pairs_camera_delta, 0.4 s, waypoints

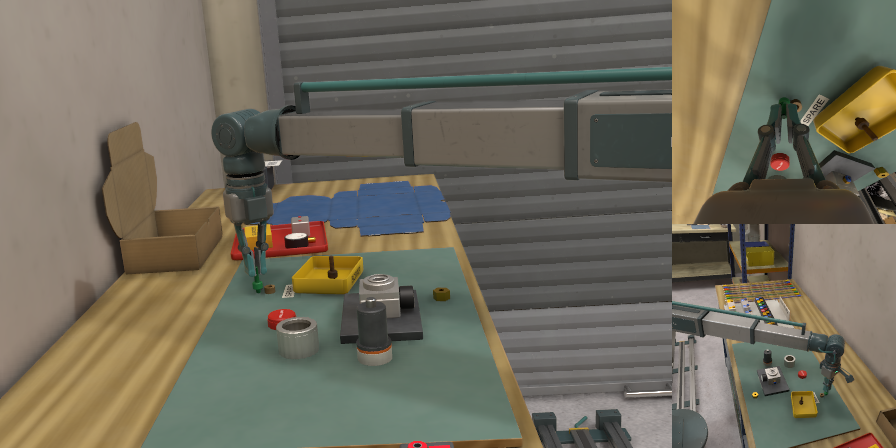R -137 71 1250, 8 96 27, 90 -18 39, 6. Camera 447, -8 -96 -26

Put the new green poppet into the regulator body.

position x=+9 y=-27 z=-16 rotation rx=-0.1 ry=-0.2 rz=-0.3 grip=-6
